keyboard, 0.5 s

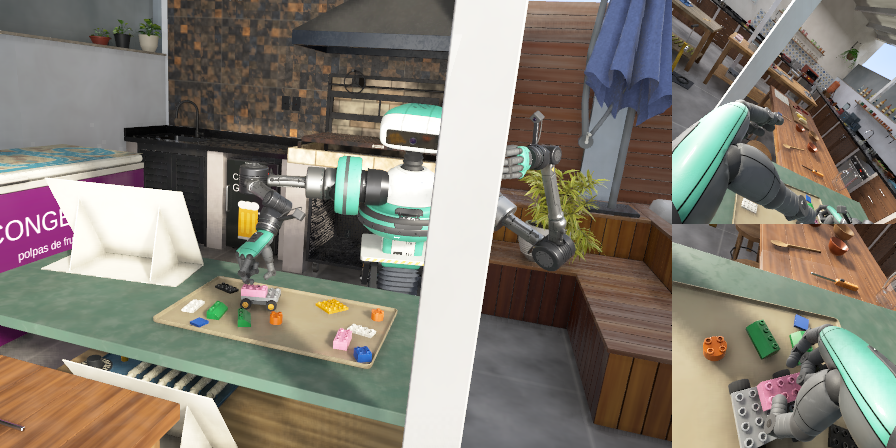R -165 498 1251, 16 98 -12, -66 1 -75, 21, tips 17 22 106, 17 72 107, 6 43 69, -10 41 62, -21 39 54. L 375 137 1268, -99 16 -2, -1 9 100, 96, tips 15 12 123, 21 -106 124, 4 -106 125, -13 -107 122, -28 -104 102. Base. Camera 568, 2 25 97, 100 -7 0

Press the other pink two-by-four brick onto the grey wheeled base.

R> d81 r1 s64 i2 q28 j4 thumb 0 -1 1 index 0 1 0 middle 0 0 2 ring 0 0 2 little 1 -1 2
